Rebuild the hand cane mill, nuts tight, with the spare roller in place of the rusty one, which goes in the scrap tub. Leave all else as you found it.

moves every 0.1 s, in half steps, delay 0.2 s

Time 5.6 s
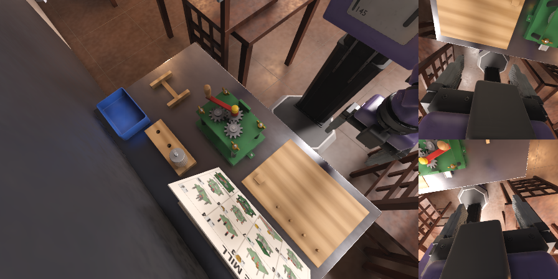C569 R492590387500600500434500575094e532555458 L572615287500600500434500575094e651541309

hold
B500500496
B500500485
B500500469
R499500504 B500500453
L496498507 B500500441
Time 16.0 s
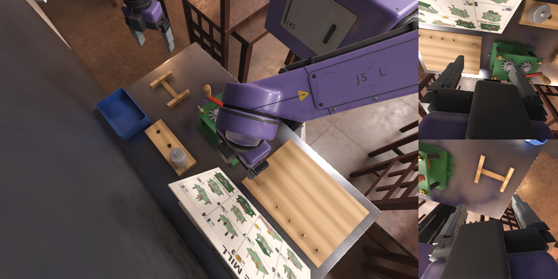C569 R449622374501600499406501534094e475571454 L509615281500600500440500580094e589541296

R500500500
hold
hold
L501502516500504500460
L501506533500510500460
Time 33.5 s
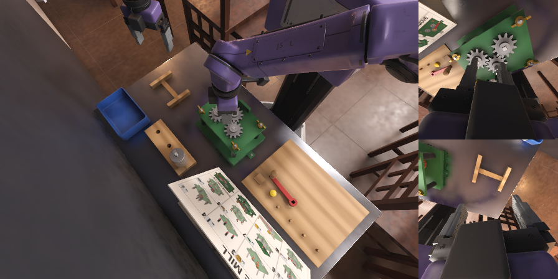C569 R448622374500600500406500534094e475570454 L500639324501600499495501600042e570547303

L493564507
L499544501501500501500
L501524501
hold
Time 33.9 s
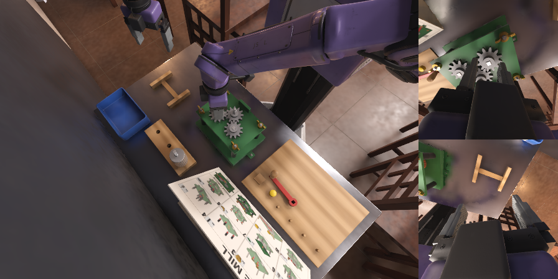C569 R448622374500600500406500534094e475570454 L497649328500600499491501600042e564551306

hold
hold
hold
L500500500500500500460
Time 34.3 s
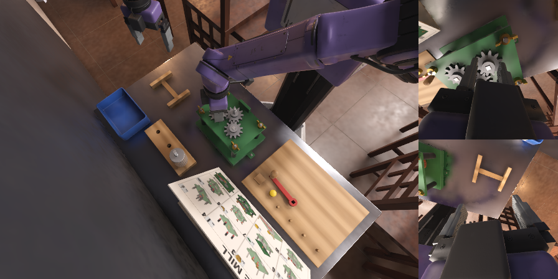C569 R449622374500600500406500534094e475570454 L497651328500600500491500600042e564552306

L500498500500500500460
L500498500500500500460
hold
hold
hold
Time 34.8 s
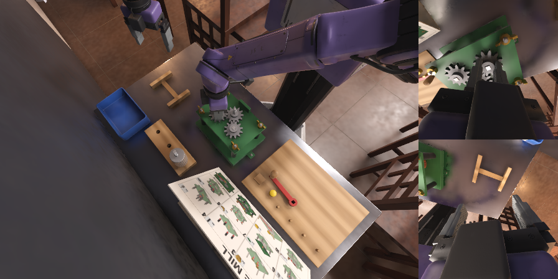C569 R448622374500600500406500534094e475570454 L497651328500600500491500600025e564552306

L500490500
L500474500
L500454500
L500436500e524480496
L506428494
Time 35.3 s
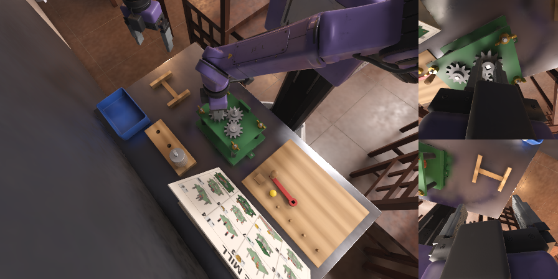C569 R448622374500600500406500534094e475570454 L497648328500600500491500600025e565550306

L517428486
L538442468
L564464445
L587484426e587478448
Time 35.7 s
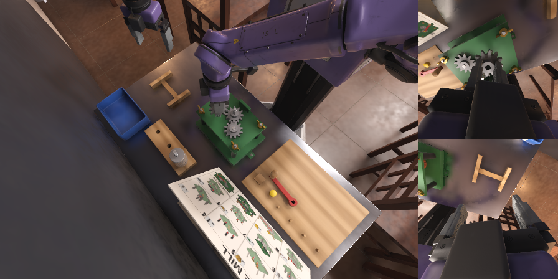C569 R448622374500600500406500534094e475570454 L499636326499600500491500600025e572546304

L601494415e598486440
L605498410
L607500412
L607500412
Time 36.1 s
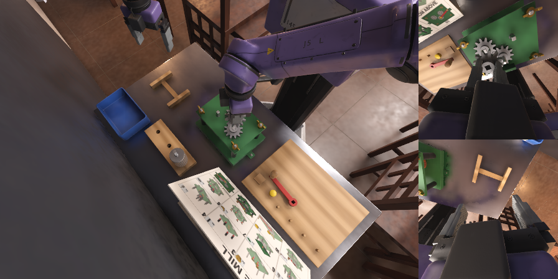C569 R449622374500600500406500534094e475570454 L514634312499600500491500600025e588542294

L607500412e615512454
L605500410e618522457
L605500410e621530463
L607500409e622540470
